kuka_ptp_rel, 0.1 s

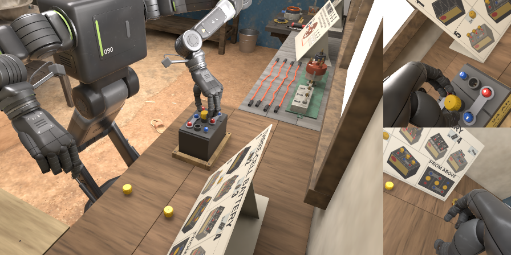R joints 128 106 -114 135 -108 73 -148, 324 -394 237, 0 0 -100, 100 0 0, 20, tips 15 22 124, 15 72 126, 6 44 74, -10 41 66, -21 39 59. L joints 103 33 -115 131 46 -70 97, 377 66 156, 0 0 -100, -97 23 0, 31, tips 15 -24 124, 23 -70 125, 7 -70 125, -10 -41 66, -21 -39 60. Torso joints 344. Base. Camera 780 -587 671, -46 65 -61, 81 58 2

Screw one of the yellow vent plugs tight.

R: PTP_REL {A1 -0.01, A2 0.08, A3 -0.41, A4 0.00, A5 -0.31, A6 -0.25, A7 0.02}
R: GRIP(20.1)
L: PTP_REL {A1 -1.80, A2 -3.84, A3 1.91, A4 -2.52, A5 3.93, A6 -7.79, A7 9.99}
L: GRIP(30.9)
SET_torso({t1 1.7})
